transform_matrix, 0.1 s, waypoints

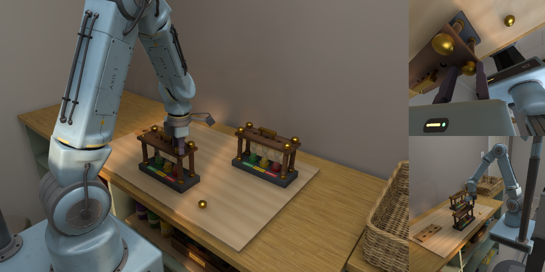R 415 60 167, 0 -1 -100, -39 -92 1, 36. Base. Camera -135 -514 614, 67 59 -45, 65 -76 -1
matrix: 0.922 -0.388 -0.002 0.415 -0.388 -0.922 -0.007 0.060 0.000 0.007 -1.000 0.167; gripper: 0.036
base: 0.000 0.000 0.000

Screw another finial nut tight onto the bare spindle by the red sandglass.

matrix: 0.933 -0.361 0.002 0.414 -0.361 -0.933 -0.001 0.060 0.002 0.000 -1.000 0.167; gripper: 0.000
